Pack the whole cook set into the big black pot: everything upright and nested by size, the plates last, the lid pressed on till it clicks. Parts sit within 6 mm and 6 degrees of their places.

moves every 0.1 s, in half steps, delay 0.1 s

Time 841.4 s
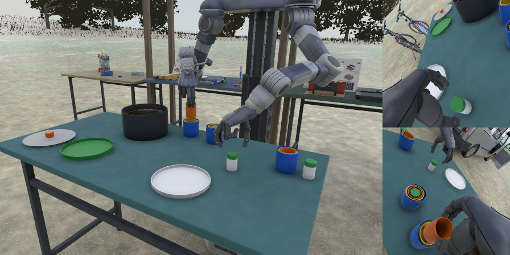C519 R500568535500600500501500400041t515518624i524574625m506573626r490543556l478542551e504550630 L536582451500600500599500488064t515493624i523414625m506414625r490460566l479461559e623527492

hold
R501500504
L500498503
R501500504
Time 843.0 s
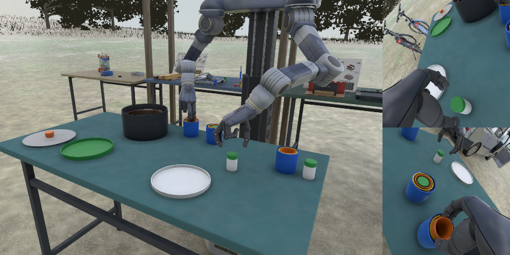C519 R501585535500600500501500400041t515518624i524574625m506573626r490543556l478542551e491540638 L536582451500600500599500488064t515493624i523414625m506414625r490460566l479461559e623527492

Re489496496
R500500500
hold
hold
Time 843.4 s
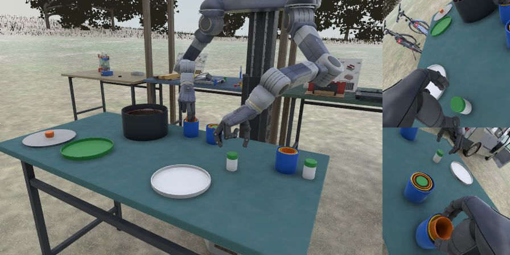C519 R500585535500600500502500400041t515518624i524574625m506573625r490543556l478542551e489539638 L536582451500600500599500488064t515493624i523414625m506414625r490460566l479461559e623527491

Rt501514498i499493499m500493498e493496498 L505516503t500495500i500504500m500504500
Rt500505500i500498500m500498500e487492498 L508534503t500488500i500512500m500512500
Rt500499500i500501500m500501500e482490497 L505542503t500488500i500512500m500512500
Rt500498500i500502500m500502500e480488496 L503538503t500489500i500512500m500512500
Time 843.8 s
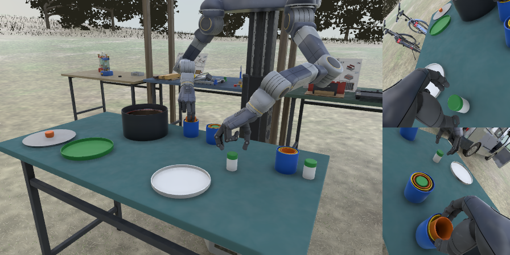C519 R500585535500600500501500400042t515517624i524574625m506573625r490543556l478542551e488538638 L537586452500600500599500488055t515489624i523418625m506418625r490460566l479461559e623528492

Rt500497500i500504500m500504500 L501522502t500490500i500512500m500512500
R501496502t500497500i500504500m500505500 Lt500491500i500510500m500510500
R501478502t500490500i500511500m500515500r500500503l500498504 Lt500491500i500505500m500505500
R498458504t500483500i500518500m500521500r500499504l500499503 L501494502t500497499i500501499m500501499
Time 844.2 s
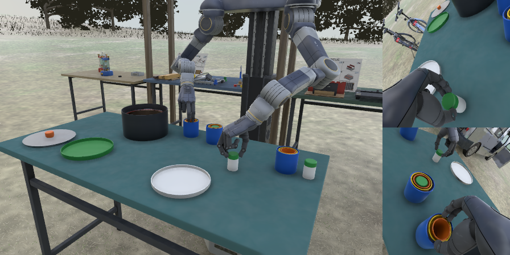C519 R500584535500600500501500400049t515514625i524577625m506577625r490543556l478542551e485537637 L537591452500600500599500488031t515478625i524432626m507432626r490460566l479461559e621530494

R485450516t500477499i500524500m500524500r500498507l501498506 L501476502t501490497i499504498m500504497r500500498l500500498
R464452531r500499504l500500503 L500452506t502484495i499507497m499508496r500500497
R443460547t500492499r500501504l500500503 L493428522500502500500t502483496i499508498l501500497e517480486
R429470558r500500502l500500502e475422563 L484416543t501483496i499509498m499509498r500500497e518476484
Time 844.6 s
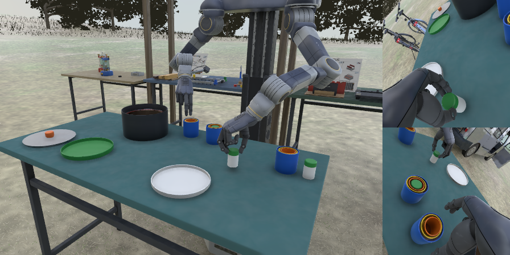C519 R496575538500600500501500400096t515491624i524603625m506603626r490541562l478540556e482532640 L536586452500600500599500488030t515477624i524433625m506432625r490460564l479461558e623529493

R423478564r500500502e471400564 L474426565500504500500r500500497l501499498
R423484564e467380557 L467444581500504500500l500500498
R422488562r500499501l501500501e470370545 L462464591502504499500m500508497r500500497l500500498
R422490562r500499501e482380531 L460476595502504499500
